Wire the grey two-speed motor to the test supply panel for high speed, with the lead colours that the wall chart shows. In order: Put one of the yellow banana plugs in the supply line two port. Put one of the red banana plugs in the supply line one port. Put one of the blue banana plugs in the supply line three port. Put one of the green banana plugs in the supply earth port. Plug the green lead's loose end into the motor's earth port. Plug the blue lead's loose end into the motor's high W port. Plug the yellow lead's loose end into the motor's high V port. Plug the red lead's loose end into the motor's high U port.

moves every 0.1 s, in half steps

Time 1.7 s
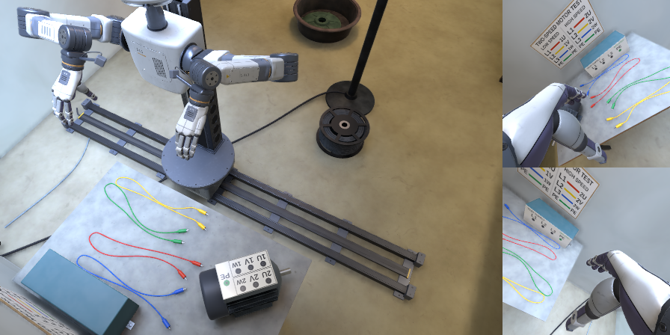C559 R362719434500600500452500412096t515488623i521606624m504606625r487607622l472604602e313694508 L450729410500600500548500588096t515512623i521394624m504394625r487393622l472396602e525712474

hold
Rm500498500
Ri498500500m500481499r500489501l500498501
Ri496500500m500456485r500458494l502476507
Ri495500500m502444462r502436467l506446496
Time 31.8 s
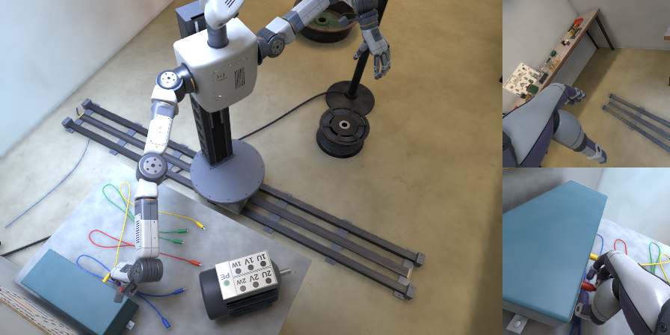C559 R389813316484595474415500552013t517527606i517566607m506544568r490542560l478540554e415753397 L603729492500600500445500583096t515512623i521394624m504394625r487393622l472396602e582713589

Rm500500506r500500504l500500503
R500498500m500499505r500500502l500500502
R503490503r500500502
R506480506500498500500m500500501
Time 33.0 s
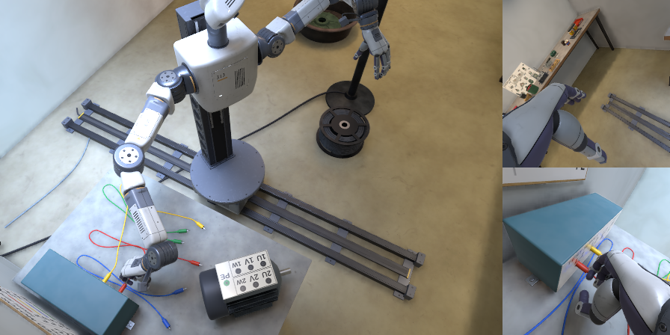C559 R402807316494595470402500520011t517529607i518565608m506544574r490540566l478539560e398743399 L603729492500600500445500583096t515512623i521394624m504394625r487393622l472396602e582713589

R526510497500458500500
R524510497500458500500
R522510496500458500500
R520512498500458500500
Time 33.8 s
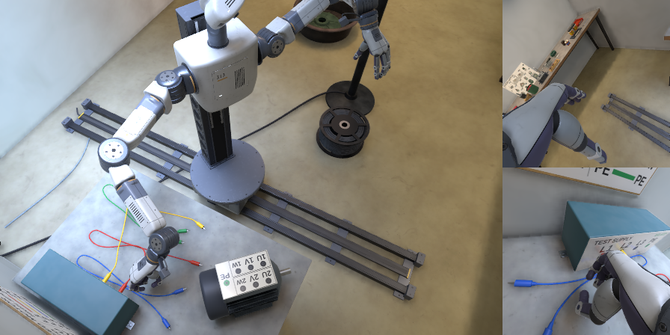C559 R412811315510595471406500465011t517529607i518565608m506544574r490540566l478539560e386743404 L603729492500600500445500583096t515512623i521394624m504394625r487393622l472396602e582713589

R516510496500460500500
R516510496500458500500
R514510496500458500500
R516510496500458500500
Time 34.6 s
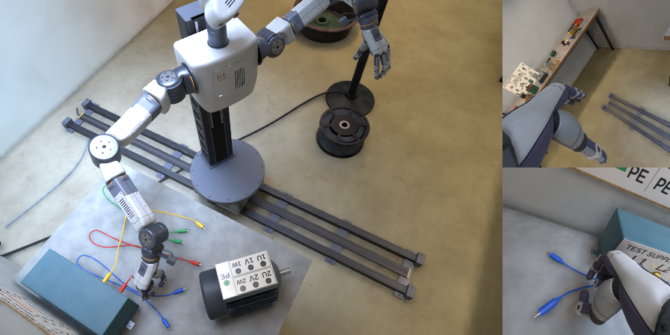C559 R418814314524595481439500421011t517529607i518565608m506544574r490540566l478539560e377744409 L603729492500600500445500583096t515512623i521394624m504394625r487393622l472396602e582713589

R514508496501458498500e490498505
R514508496500458500500e492496506
R514508496500458500500e498498501
R514508496500458500500
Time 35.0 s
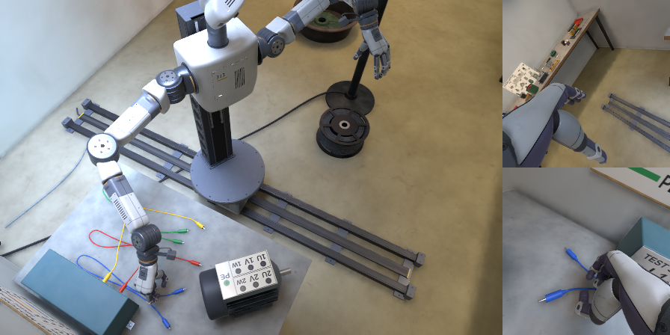C559 R421816314528595489464500407011t517529607i518565608m506544574r490540566l478539560e376744410 L603729492500600500445500583096t515512623i521394624m504394625r487393622l472396602e582713589

R514506496498458499500
R516506496498456499500
R516506496500456500500
R516506496500458500500
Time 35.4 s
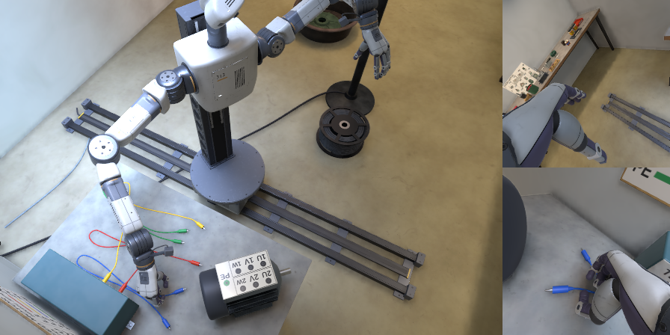C559 R424817313530595497491500400011t517529607i518565608m506544574r490540566l478539560e376745409 L603729492500600500445500583096t515512623i521394624m504394625r487393622l472396602e582713589

R513504498500462500500
R511504497500466500500
R509504499500474500500
R506504500500482500500
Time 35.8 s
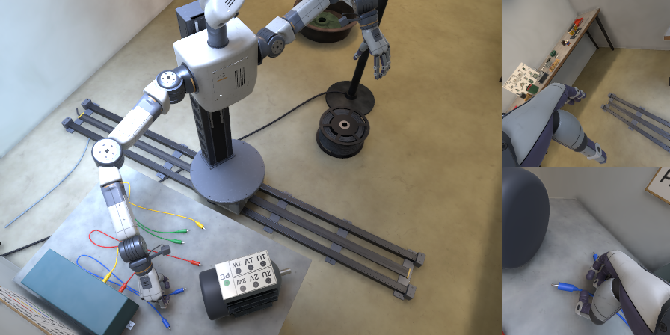C559 R427818313530595504514500401011t517529607i518565608m506544574r490540566l478539560e379748408 L603729492500600500445500583096t515512623i521394624m504394625r487393622l472396602e582713589

R502502501500490500500
hold
hold
hold
hold
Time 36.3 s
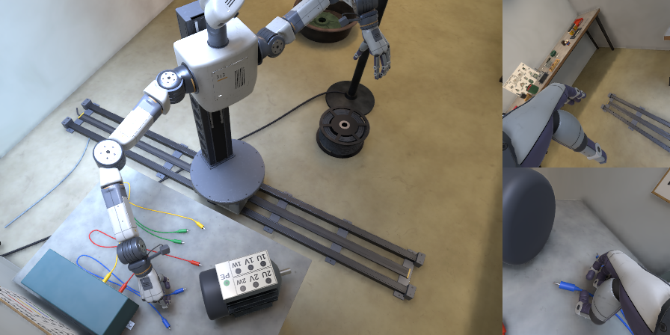C559 R427818313530595506518500402011t517529607i518565608m506544574r490540566l478539560e379749408 L603729492500600500445500583096t515512623i521394624m504394625r487393622l472396602e582713589

R506504502499500504500
R513510504498498506500
R525518506497496510500
R529524507498494512500
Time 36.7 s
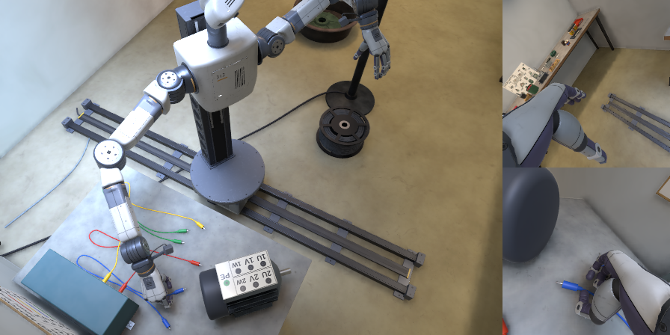C559 R429820314527596505519500402011t517529607i518565608m506544574r490540566l478539560e380749407 L603729492500600500445500583096t515512623i521394624m504394625r487393622l472396602e582713589

R525528506499496510500
R516526503498498506500
R506524502
R502520501
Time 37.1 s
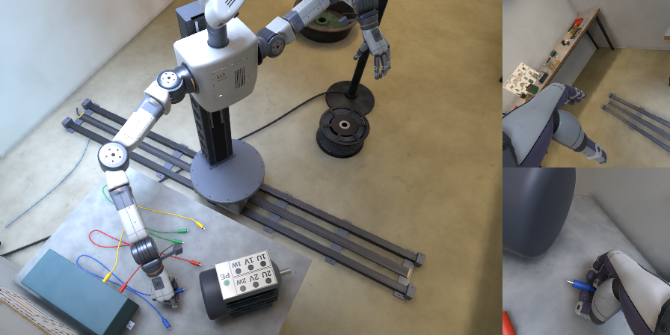C559 R432825315522597505521500402011t517529607i518565608m506544574r490540566l478539560e383750406 L603729492500600500445500583096t515512623i521394624m504394625r487393622l472396602e582712589

R500512500
R500506500
hold
Rt500505500i500495500
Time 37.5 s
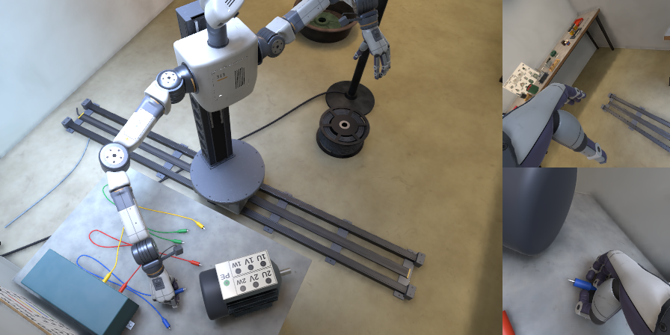C559 R432826315522597504521499402011t517529606i518565608m506544574r490540566l478539560e384751406 L603729492500600500445500583096t515512623i521394624m504394625r487393622l472396602e582712589

hold
Ri500495500
Ri501495500
Ri501495500
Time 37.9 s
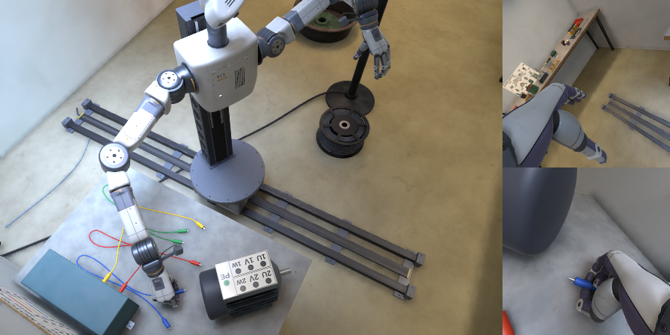C559 R432826314522597504521499402003t517533606i518559608m507544574r490540566l478539560e384751406 L603729492500600500445500583096t515512623i521394624m504394625r487393622l472396602e582713589

Rt500498500i500498499
Rt500502498i500497497m500500498r500500498l501501498
Rt501505497i501495496m500500497r500500497
Rt501506497m500500497l501501497
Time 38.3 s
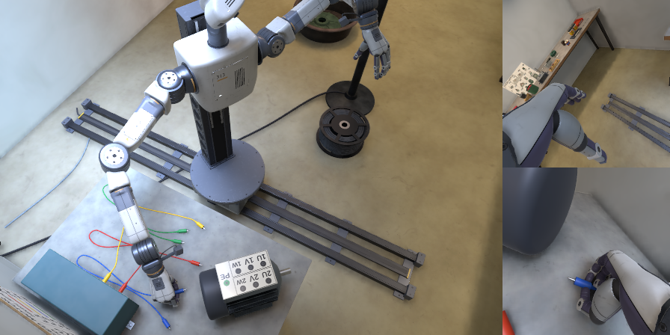C559 R432827315522597504521500402002t518534605i519558607m507544572r490540564l479540558e384751406 L603729492500600500445500583096t515512623i521394624m504394625r487393622l472396602e582713589

Rt500507498i501493498m500500497r500500497
Rt500505498i501494498m500500497r500500497l501500498
Rt500504499i501495499m500500497l500500498
Rt500505498i501494498m500500497r500500497l500500498
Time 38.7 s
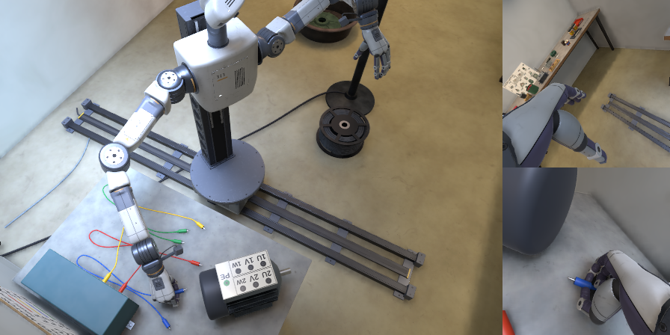C559 R432827314522597504521499402002t518534606i519558607m507544568r490540561l479540555e384751406 L603729492500600500445500583096t515512623i521394624m504394625r487393622l472396602e582713589

Rt501507496i502492496m500500497l500500498
R500498500t501513493i502487492m500500497r500501497l500501498
R500492500t502515492i503485491m500500497l500501498
R498478501500504500500t502514493i501486492r500501498l500501498
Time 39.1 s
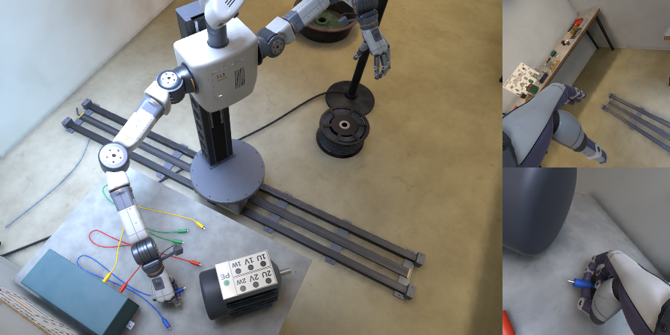C559 R432826315522597505521500402001t517535605i521557607m507544564r490541558l478541553e383750406 L603729492500600500445500583096t515512623i521394624m504394625r487393622l472396602e582713589

R493468502500508500500t502509496i498490495m500501498r500501498l500501498
R486460506500518500500t502507497i501493497m500501498
R480462511498526499500t501507497r500501499
R471466514498534499500r500502499e466466517
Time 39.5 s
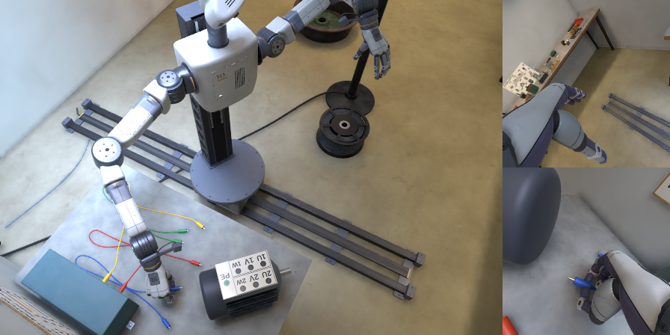C559 R429819316522597501508499400002t518534606i519557608m507545562r490542556l478542551e379746408 L603729492500600500445500583096t515512623i521394624m504394625r487393622l472396602e582712589

R466472517501538498500
R461474517501540498500
R459478519499540498500
R459480519498540499500
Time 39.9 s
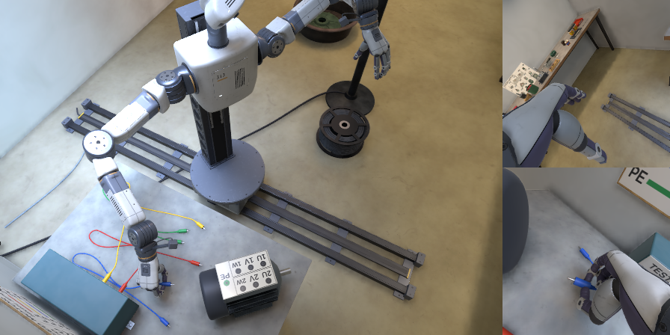C559 R422814319523597494482498402002t518534606i519557608m507545562r490543556l478542551e373742412 L603729492500600500445500583096t515512623i521394624m504394625r487393622l472396602e582713589

R459480519498542499500
R459480519498542499500
R457482518499542498500
R457482518499542498500
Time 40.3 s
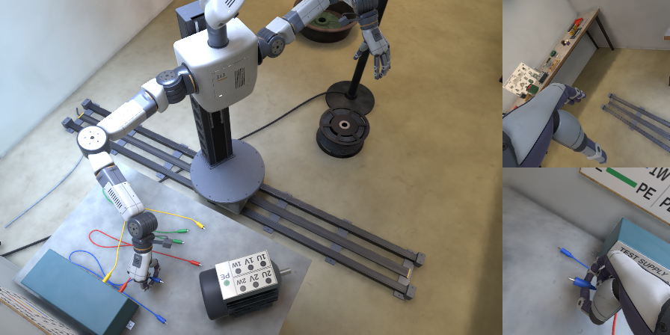C559 R413810322521597487456497410002t518534606i519557608m507545562r490543556l478542551e367742416 L603729492500600500445500583096t515512623i521394624m504394625r487393622l472396602e582713589

R457486518500542500500
R456486520500542500500
R456488520498542499500
R456488520498542499500
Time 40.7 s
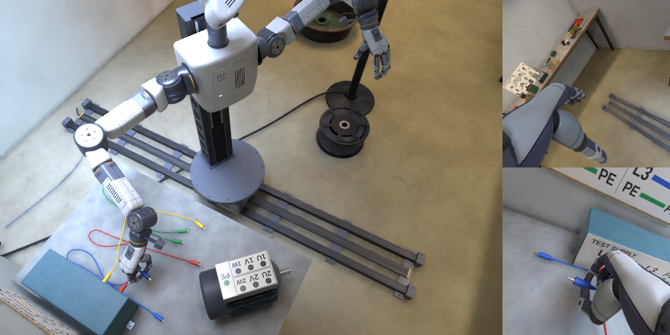C559 R405807326517596480432497426002t518534606i519557608m507545562r490543556l478542551e365742419 L603729492500600500445500583096t515512623i521394624m504394625r487393622l472396602e582713589

R456488520499542498500
R454490519501542498500
R454492519500542500500
R456492520500542500500
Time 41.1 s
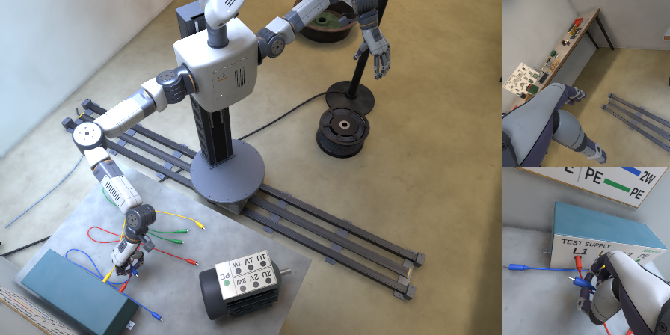C559 R396805330512596475414497448002t518534606i519557608m507545562r490543556l478542551e363742420 L603729492500600500445500583096t515512623i521394624m504394625r487393622l472396602e582713589

R456492520498542499500
R456494520498542499500
R454496519498542499500
R454498519500542500500
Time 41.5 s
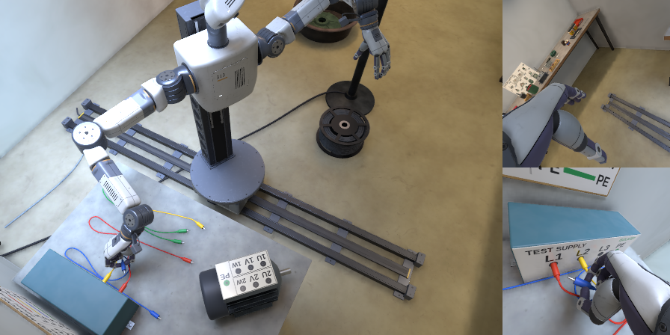C559 R387804333505596472403497474002t518534606i519557608m507545562r490543556l478542551e363742421 L603729492500600500445500583096t515512623i521394624m504394625r487393622l472396602e582713589

R454500519500540500500
R456502520499540498500
R454504519499542498500
R454506519498542499500e506496495
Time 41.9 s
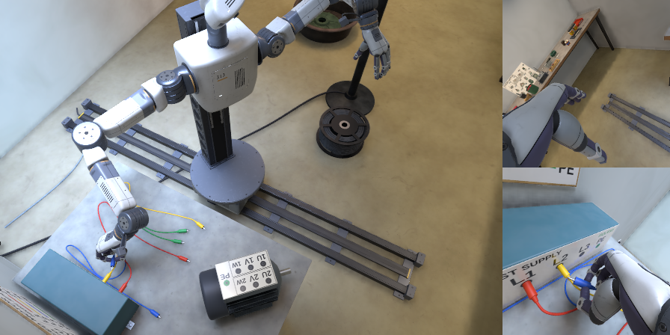C559 R378805337498596470400499502002t518534606i519557608m507545562r490543556l478542551e362742421 L603729492500600500445500583096t515512623i521394624m504394625r487393622l472396602e582713589

R457510518500542500500e509496492
R457514518498542499500e509498492
R459518517498542499500e507502490
R462524516498542499500e512504487
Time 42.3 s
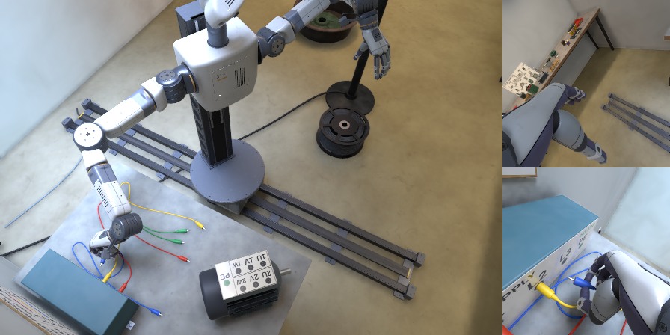C559 R369807341490595471404499530002t518534606i519557608m507545562r490543556l478542551e364742420 L603729492500600500445500583096t515512623i521394624m504394625r487393622l472396602e582712589

R467528511500540500500e516504482
R471530506500538500500e523506480
R475528499498532499500e523506478
R478522489498522499500e523502480
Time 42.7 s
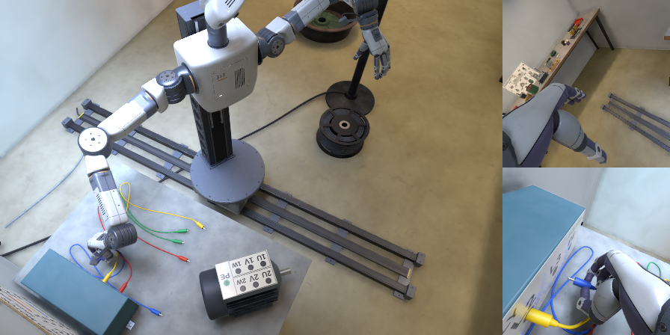C559 R364813342484595473414500551002t518534606i519557608m507545562r490543556l478542551e368743416 L603729492500600500445500583096t515512623i521394624m504394625r487393622l472396602e582713589

R484514485499512498500
R488506484501506498500
R493502488
R496500493
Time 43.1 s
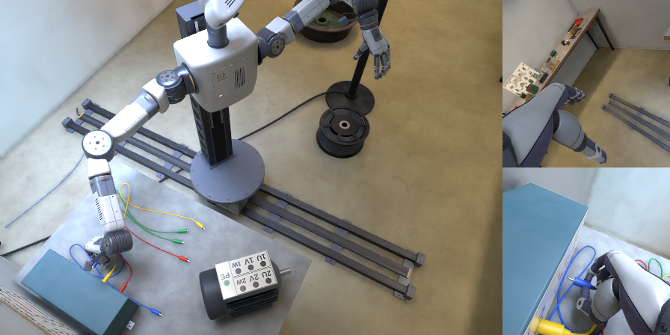C559 R361814339484595474416501555002t518534606i519557608m507545562r490543556l478542551e371743413 L603729492500600500445500583096t515512623i521394624m504394625r487393622l472396602e582712589

hold
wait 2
R499498498
R497498495
R498496493
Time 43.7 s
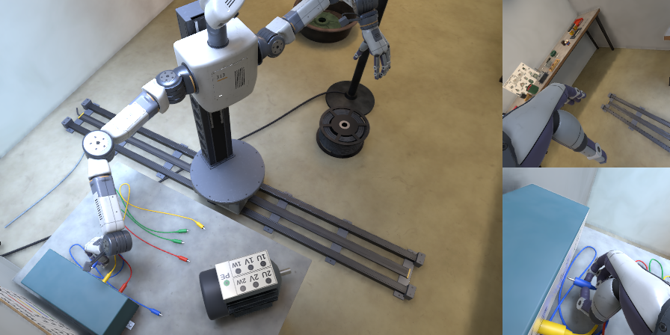C559 R361814338484595474416501555002t518534606i519557608m507545562r490543556l478542551e372743413 L603729492500600500445500583096t515512623i521394624m504394625r487393622l472396602e582713589

R496498493
R495498490
R493498488
R493496488
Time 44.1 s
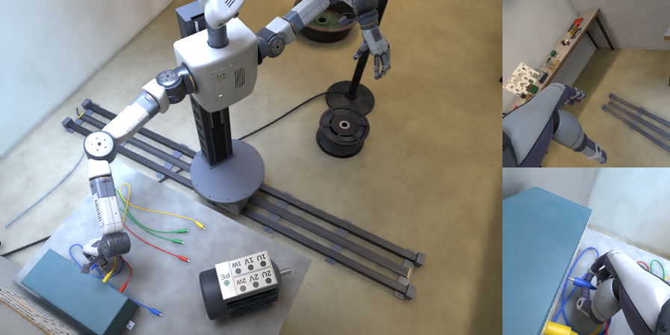C559 R360814337484595474416501555002t518534606i519557608m507545562r490543556l478542551e373743412 L603729492500600500445500583096t515512623i521394624m504394625r487393622l472396602e582713589

R495496488
R495498490
R495500490500498500500t502509496i501490495
Rt503510495i502489494
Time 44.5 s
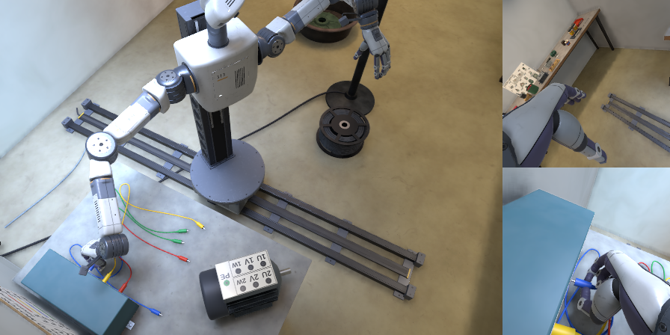C559 R360813335484595474416501555002t517535606i519558608m507545562r490543556l478542551e374744411 L603729493500600500445500583096t515512623i521394624m504394625r487393622l472396602e582713589

Rt504512495i503487493
Rt504514493i503486491
Rt503515492i503485490
Rt503516491
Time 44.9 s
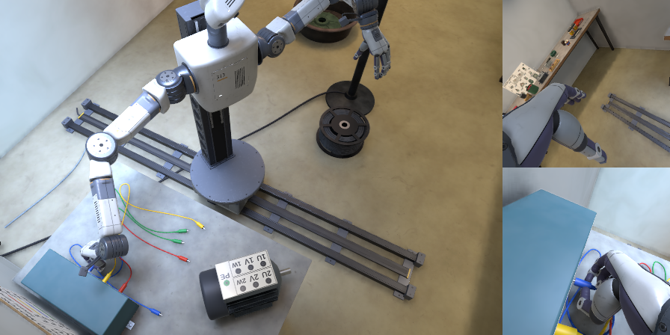C559 R359813335484595474416501554002t518535606i518557608m507545562r490543556l478542551e374744411 L603729492500600500445500583096t515512623i521394624m504394625r487393622l472396602e582713589

R497500495
R496500493
R493500489
R492500485
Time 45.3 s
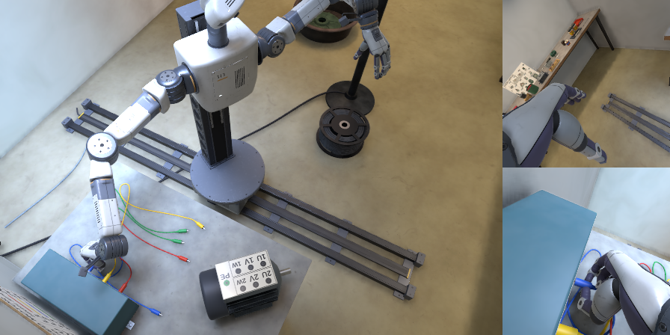C559 R359813334484595474416501554001t517535605i518557608m507545562r490543556l478542551e375744410 L603729493500600500445500583096t515512623i521394624m504394625r487393622l472396602e582713589

R491502483
R491502483
R491504483
R491504483
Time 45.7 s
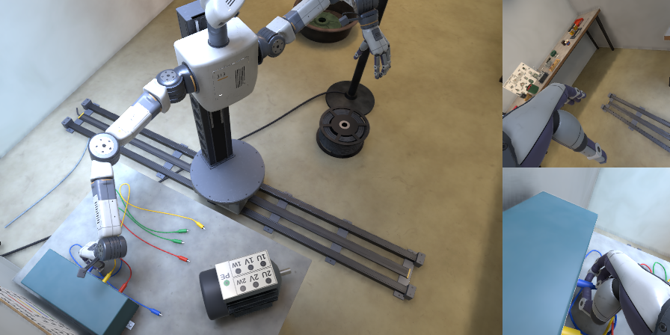C559 R359813334484595474416500554001t515535605i518557607m507545562r490543556l478542551e376744410 L603729493500600500445500583096t515512623i521394624m504394625r487393622l472396602e582713589

Rt504515492i503484491
hold
hold
R493504483
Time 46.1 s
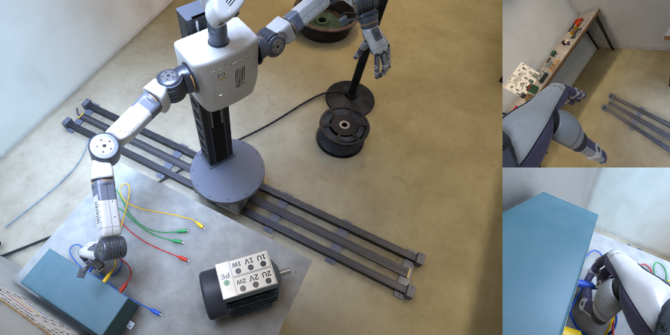C559 R359813334484595474416501554001t514535605i519557608m507545562r490543556l478542551e376744410 L603729493500600500445500583096t515512623i521394624m504394625r487393622l472396602e582713589

R491504481
R492506479
R490506478
R490506478
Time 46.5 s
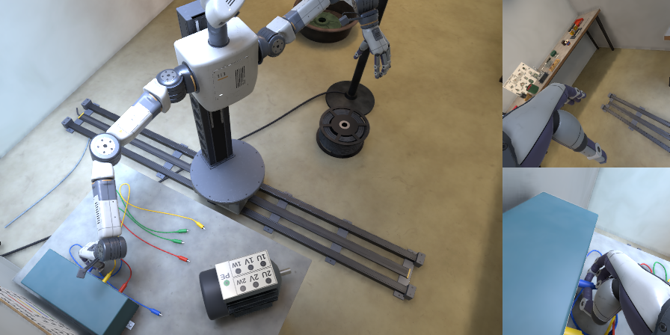C559 R358813333483595474416500555001t514536605i519558608m507545562r490543556l478542551e377744409 L603729493500600500445500583096t515512623i521394624m504394625r487393622l472396602e582713589

hold
hold
R491508476
R489510474
hold
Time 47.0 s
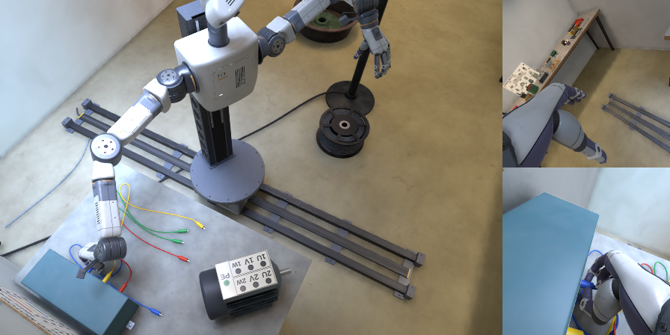C559 R358813332484595474416501555001t514536605i519557608m507545562r490543556l478542551e378745409 L603729493500600500445500583096t515512623i521394624m504394625r487393622l472396602e582713589

hold
R493506481
R493506481
hold
R493506483
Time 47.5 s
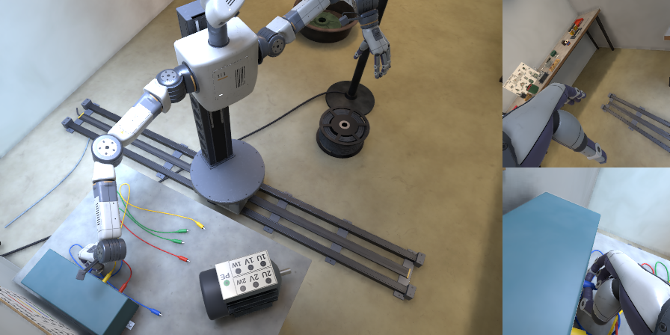C559 R358813332483595474416500555000t513536605i519558607m507545562r490543556l478542551e378745408 L603729493500600500445500583096t515512623i521394624m504394625r487393622l472396602e582713589

R496506486
R497506491
R499506496
R501506496t502508497i501491496
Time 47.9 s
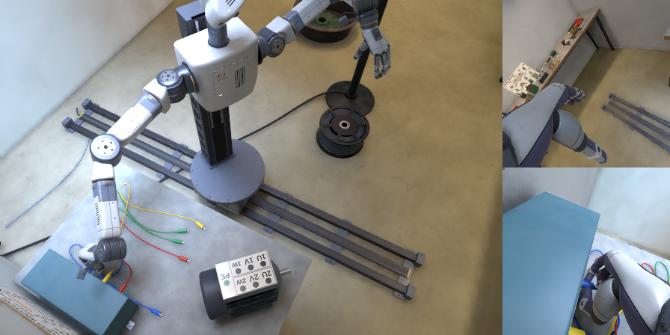C559 R358813333483595474416501555001t515536605i519557607m507545562r490543556l478542551e377744409 L603729493500600500445500583096t515512623i521394624m504394625r487393622l472396602e582713589

R501504498t499500500i500499500
R501504498t499498500i500502500
R501504498t499496500i500504500
R502498499t500494500i500506499m500499503r500499502l500499501
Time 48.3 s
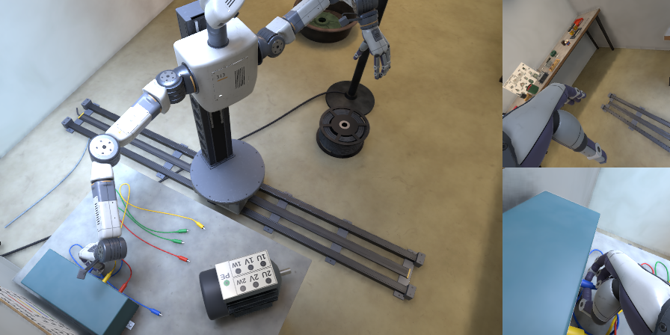C559 R359813333484595474416501554004t514534605i519560608m507545562r490543556l478542551e377744409 L603729492500600500445500583096t515512623i521394624m504394625r487393622l472396602e582713589

R503486503t502493501i499506500m500499506r500496503l501497503
R507474511500496500500t502488502i498512500r500498506l501498505
R514464517500490500500t500485508i497520509m500500506r500499504
R521462521501480498500t499483514i497522516m500500506r500500503l500500502
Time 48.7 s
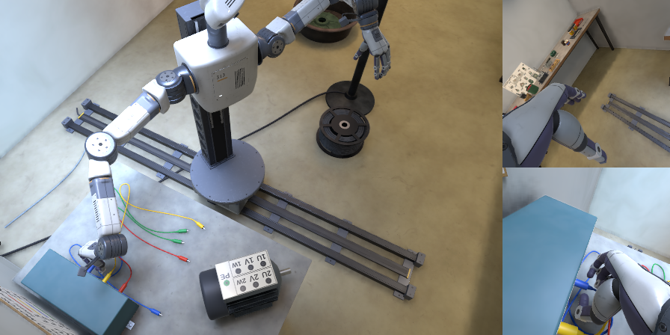C559 R360809334485595473414501552023t516521608i517573610m507544568r490540561l479539555e373742412 L603729492500600500445500583096t515512623i521394624m504394625r487393622l472396602e582713589

R527464523503470497500t499484515i498516514m500500505r500500502l500500502
R530470524503462497500t500489510r500500502
R534474525503460497500m500500502r500500502
R535478528501460496500r500500502l500500502
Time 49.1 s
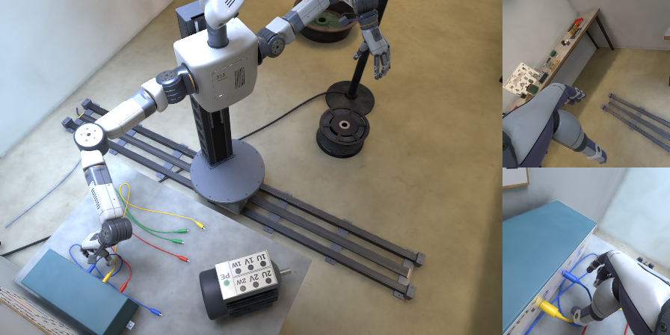C559 R366803339493596472405502531047t515505623i515589624m507544573r490540563l478539557e364741419 L603729492500600500445500583096t515512623i521394624m504394625r487393622l472396602e582713589

R537482528504458495500t500499500r500500502
R539486529504456495500t500499500r500500502
R541490529504456495500l501500501
R541494529502456494500
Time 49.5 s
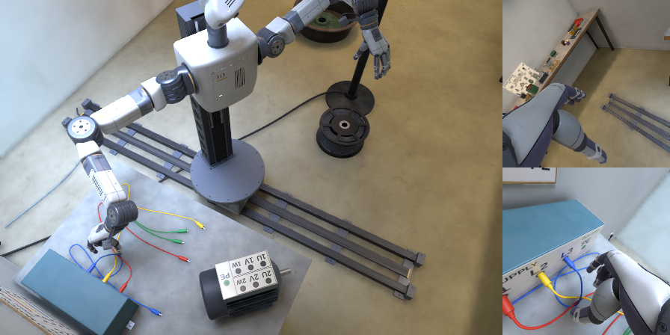C559 R374800344503596474400504503047t515504623i515589624m507544574r490540565l478539559e357742427 L603729492500600500445500583096t515512623i521394624m504394625r487393622l472396602e582713589

R542498527502458494500
R542502527504458495500
R543506530503456497500
R543508530503456497500
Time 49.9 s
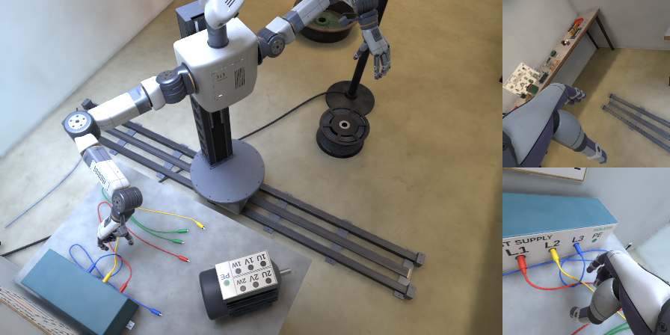C559 R383800350513597478404507474048t515504623i515589624m507544574r490540566l479539559e352744434 L603729492500600500445500583096t515512623i521394624m504394625r487393622l472396602e582713589

R541510529502456494500
R540512527502456494500e484514533
R540514527504456495500e482514532
R540516527504458495500e485512527
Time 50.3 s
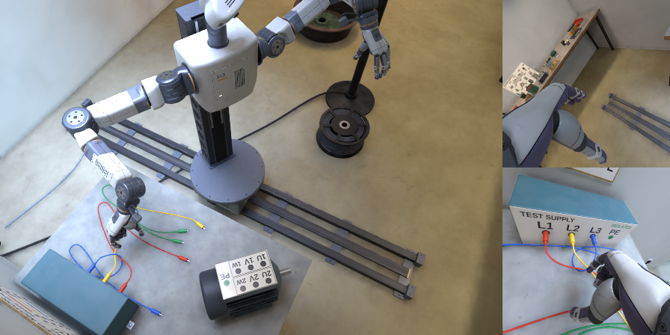C559 R391802356522596484416510447048t515504623i515589624m507544574r490540566l479539559e348746440 L603729492500600500445500583096t515512623i521394624m504394625r487393622l472396602e582713589

R538518526504460495500e489508524
R538518526501458496500
R539516524501460496500
R539518524504460495500
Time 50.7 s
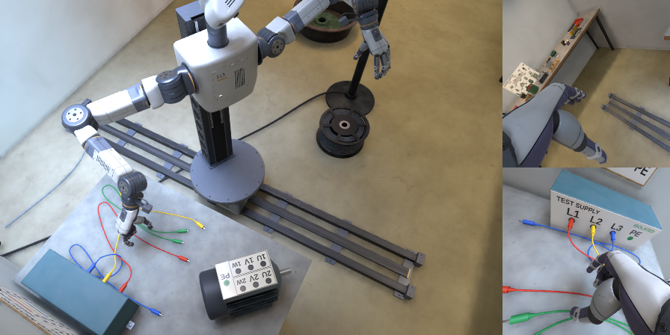C559 R399806361527596493433513427048t515504623i515589624m507544574r490540566l479539559e346747444 L603729492500600500445500583096t515512623i521394624m504394625r487393622l472396602e582712589

R539518524504460495500
R539518524504458495500
R539516524501458496500
R539516524501458496500
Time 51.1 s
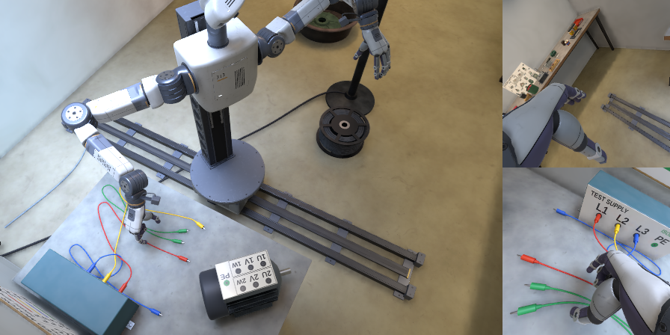C559 R407809366531595503456517412048t515504623i515589624m507544574r490540566l479539559e345747447 L603729492500600500445500583096t515512623i521394624m504394625r487393622l472396602e582713589

R540516525502460494500
R542514527504458495500e499506504
R542514527504458495500
R540510525503458497500
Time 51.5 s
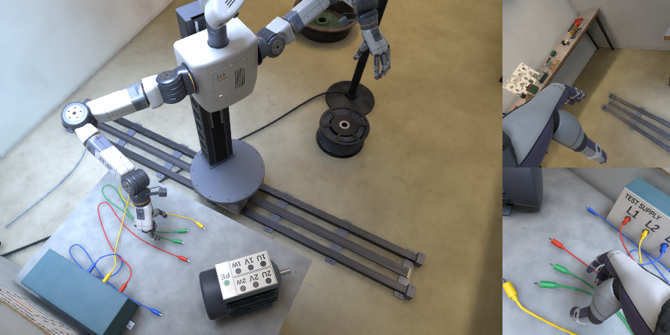C559 R414812371531594513483519403048t515504623i515589624m507544574r490540566l479539559e345748447 L603729492500600500445500583096t515512623i521394624m504394625r487393622l472396602e582713589

R539508524501462496500
R532506520501470496500
R523504513501480496500
R512502508502488499500
